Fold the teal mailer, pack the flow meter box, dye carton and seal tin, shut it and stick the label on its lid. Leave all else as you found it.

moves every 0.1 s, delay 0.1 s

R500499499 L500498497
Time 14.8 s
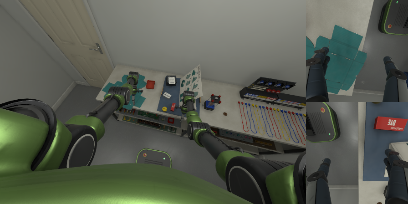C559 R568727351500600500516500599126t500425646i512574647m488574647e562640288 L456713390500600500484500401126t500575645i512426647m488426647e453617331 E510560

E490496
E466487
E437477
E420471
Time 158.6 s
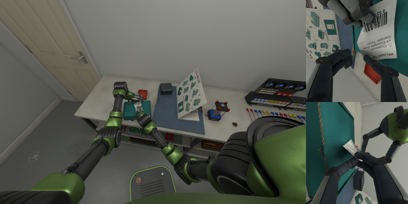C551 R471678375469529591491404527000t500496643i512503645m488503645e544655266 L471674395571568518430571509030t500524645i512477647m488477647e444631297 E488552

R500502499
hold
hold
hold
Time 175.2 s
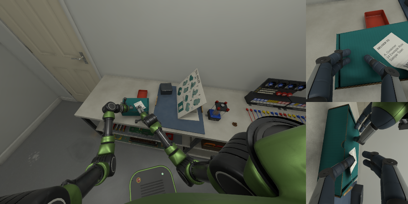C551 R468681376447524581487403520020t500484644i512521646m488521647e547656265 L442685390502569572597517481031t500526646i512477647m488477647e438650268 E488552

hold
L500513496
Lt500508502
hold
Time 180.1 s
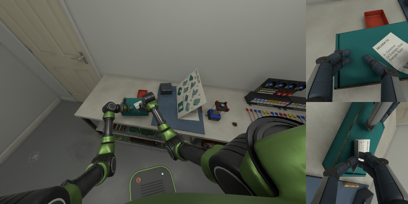C551 R475682384456573552453432555000t500493644i512507647m488502645e533648291 L442685390502569572597517481030t500524645i512477647m488477647e438650268 E488552

R500495500
R500495499m500495498
R500495499
R500496499
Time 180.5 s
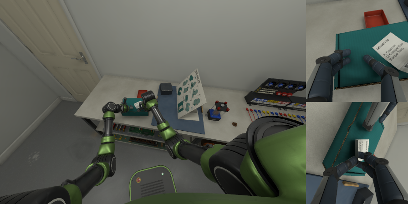C551 R475681383456574551452433557000t500493644i512506647m488501644e532648292 L442685390502569572597517481030t500524645i512477647m488477647e438650268 E488552

R500496499
hold
Ri500484492
hold
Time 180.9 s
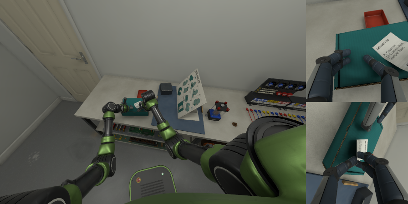C551 R475679383456574551452433557000t500493644i512506647m488501644e532648292 L442685390502569572597517481030t500524645i512477647m488477647e438650268 E488552

hold
hold
R500498500501500500500
R499496501502500501500
R498495503502500501500
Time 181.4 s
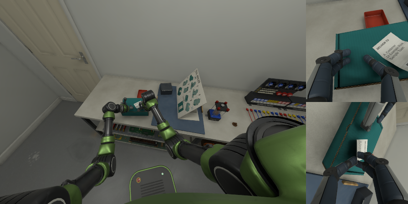C551 R475679383456574551452433556000t500493644i512506646m488501644e532648292 L442685390502569572597517481030t500524645i512477647m488477647e438650268 E488552

R498494503502500501500m500496499
R498494504502500501500
R498495504
R498495504501500501500
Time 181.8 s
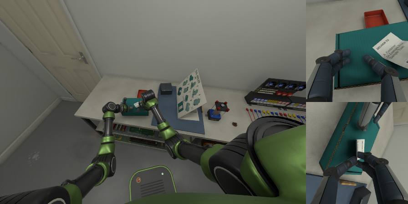C551 R475677385455572553454430555000t500493644i512506646m488501645e532647292 L442685390502569572597517481030t500524645i512477647m488477647e438650268 E488552

R498495504501500501500
R498495503
R499494502501499500500i500483491m500497498
R499494501501499500500
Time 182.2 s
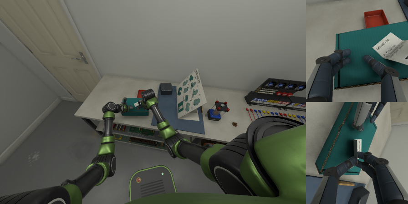C551 R474676386454571554455429554000t500493644i512506646m488500645e532647293 L442685390502569572597517481030t500524645i512477647m488477647e438650268 E488552

R499493501502500501500
R499495501t500511495i500486493m500494497
R499495501t500505498i500492496m500495498
R499495501
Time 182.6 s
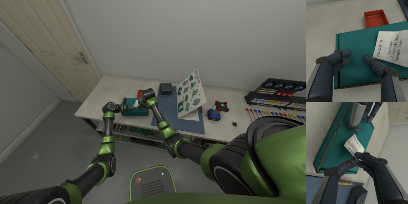C551 R473674387453569555455428553000t500496643i512502645m488503646e532647294 L442685390502569572597517481030t500524645i512477647m488477647e438650268 E488552

R499495501501499501500
R499495501
R499495501502500501500
R499495500502500501500
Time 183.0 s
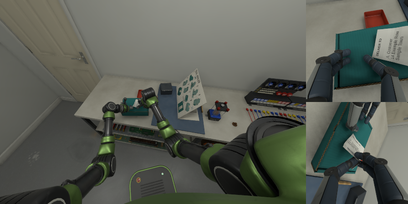C551 R473672387452568555456427552000t500495643i512502645m488503646e532647294 L442685390502569572597517481030t500524645i512477647m488477647e438650268 E488552

R499495500
R500497500501500501500
hold
R500500500
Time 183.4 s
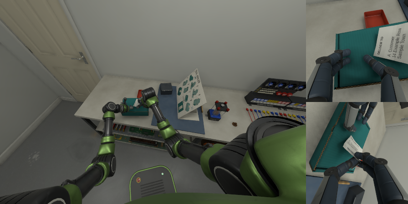C551 R473670387452567557456426551000t500495643i512502645m488503646e532647293 L442685390502569572597517481030t500524645i512477647m488477647e438650268 E488552

hold
hold
R500498499502500501500i500493497m500494497 L499511496
R501497498503500503500 L498508496
